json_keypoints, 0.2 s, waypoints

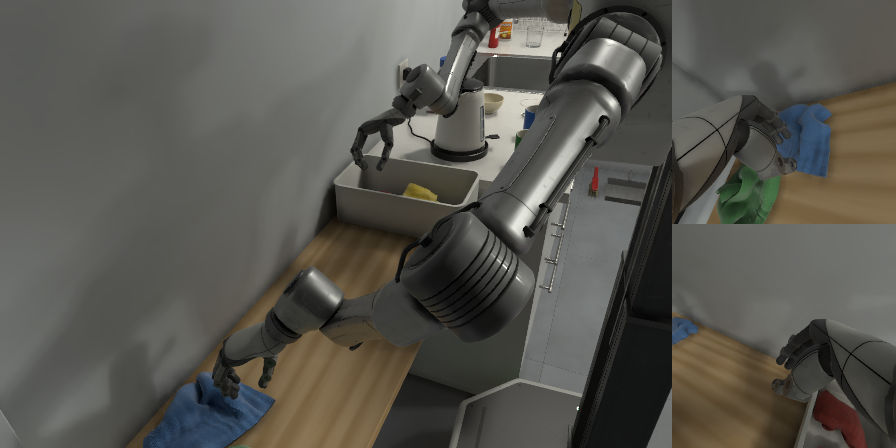R 534 -83 241, -6 50 -86, 99 12 0, 24, tips 15 31 134, 25 71 135, 7 72 135, -11 73 131. L 563 510 95, 8 4 -100, -88 -46 -9, 31, tips 15 -27 134, 25 -75 135, 6 -75 135, -11 -75 131. Camera 139 1014 818, 35 -77 -54, -92 -38 -6
{"right": {"points": [541.5, -143.7, 344.8, 512.2, -85.8, 241.5, 555.6, -80.6, 241.4], "thumb": [15.4, 31.4, 134.0], "index": [24.7, 70.6, 134.8], "middle": [6.5, 72.2, 135.0], "ring": [-11.1, 72.6, 131.2]}, "left": {"points": [552.7, 505.0, 214.2, 540.3, 498.4, 92.3, 585.6, 521.7, 97.1], "thumb": [14.7, -27.1, 134.5], "index": [24.8, -74.5, 135.2], "middle": [6.5, -74.5, 135.3], "ring": [-11.2, -75.3, 131.3]}}

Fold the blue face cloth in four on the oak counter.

{"right": {"points": [548.6, -99.8, 333.8, 513.0, -27.5, 241.9, 557.8, -20.0, 241.7], "thumb": [14.8, 30.0, 134.3], "index": [24.7, 71.4, 135.0], "middle": [6.6, 72.6, 135.0], "ring": [-11.2, 72.5, 131.3]}, "left": {"points": [556.1, 493.0, 181.2, 545.5, 486.2, 59.2, 588.1, 513.5, 64.6], "thumb": [14.2, -27.2, 134.4]}}
